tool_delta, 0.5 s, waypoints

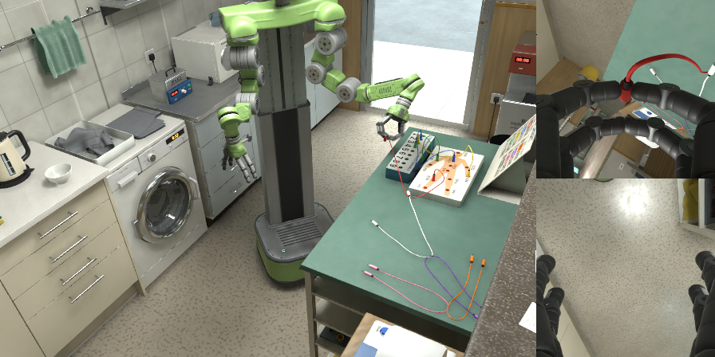R -221 1104 1636, 3 100 3, 71 0 -71, 126, tips 18 -74 147, 18 74 147, -18 74 147, -18 -74 147. L 398 1063 1736, -51 71 -49, 86 46 -22, 6, tips 18 11 131, 18 -11 131, -18 -6 130, -18 5 130. Base. Camera 2111, -5 57 82, 100 9 0

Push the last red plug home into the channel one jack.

R500500500t500500500i500500500m500500500r500500500 L544560425496498432494t500495497i501507496m500507496r500493496 B500500500
